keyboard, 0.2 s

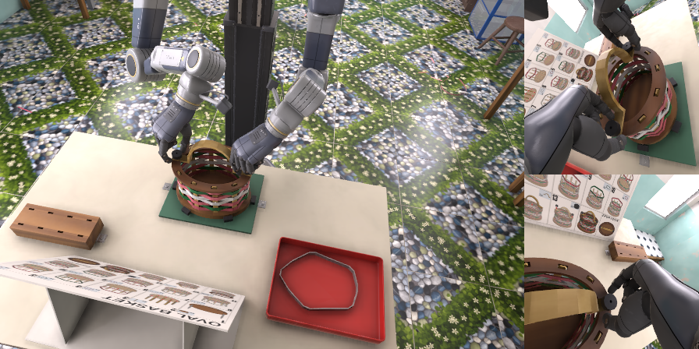R -166 667 599, 0 100 0, -74 0 -67, 18, tips 8 24 124, 16 70 125, 6 44 65, -10 42 58, -22 40 53. L 13 666 564, -1 100 -1, 92 1 38, 17, tips 19 -25 124, 14 -70 125, 6 -44 65, -10 -42 58, -22 -41 53. Base. Camera 813, 6 77 63, 100 -7 0

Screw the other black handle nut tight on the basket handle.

R> z2 thumb 2 0 0 index -1 -1 0 middle 0 0 3 ring 0 -1 4 little 1 -1 3 L> z4 index 0 -1 0 middle 0 0 3 ring 0 1 4 little 0 1 3
